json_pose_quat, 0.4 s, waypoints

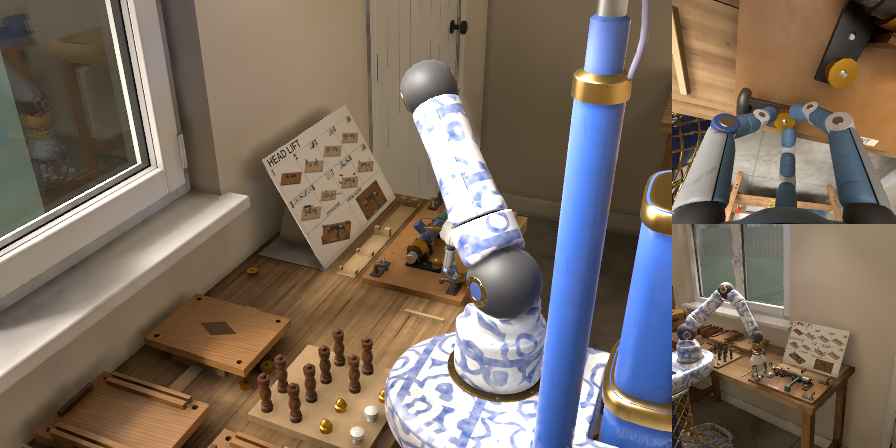R 249 -379 40, 1 0 -100, -25 -97 0, 19, tips 0 -17 146, 17 6 146, -11 13 145. Base. Camera -152 901 893, 43 -77 -47, -89 -46 -5
{"arm": {"position": [0.249, -0.379, 0.040], "rotation": [0.002, 0.992, -0.128, 0.004], "gripper": 0.019, "thumb": [0.000, -0.017, 0.146], "index": [0.017, 0.006, 0.146], "middle": [-0.011, 0.013, 0.145]}, "base": [0.000, 0.000, 0.000]}

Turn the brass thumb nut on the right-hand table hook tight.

{"arm": {"position": [0.250, -0.379, 0.040], "rotation": [0.001, 0.966, -0.257, 0.003], "gripper": 0.004, "thumb": [0.000, 0.002, 0.135], "index": [-0.012, -0.001, 0.129], "middle": [0.005, -0.012, 0.129]}}
